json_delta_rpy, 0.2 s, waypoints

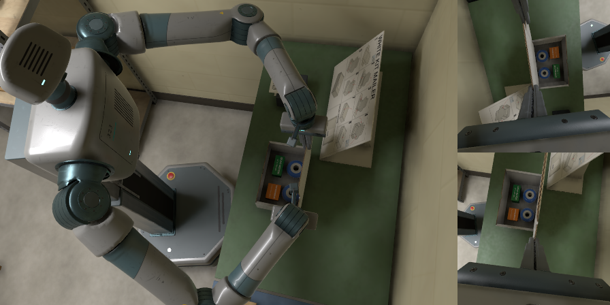R 581 -208 198, 6 25 -97, 96 -27 -1, 2. L 634 -3 285, 7 -6 -100, -96 27 -9, 2. Camera 572 -473 1483, -15 36 -92, 98 -3 -17

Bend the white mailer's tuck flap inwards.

{"right": {"position": {"x": -0.7, "y": 0.0, "z": -0.1}, "rotation": {"roll": 0.0, "pitch": 0.2, "yaw": 0.0}, "grip": 0.00}, "left": {"position": {"x": -14.5, "y": 4.7, "z": -4.4}, "rotation": {"roll": -4.2, "pitch": -15.2, "yaw": 0.5}, "grip": 0.00}}
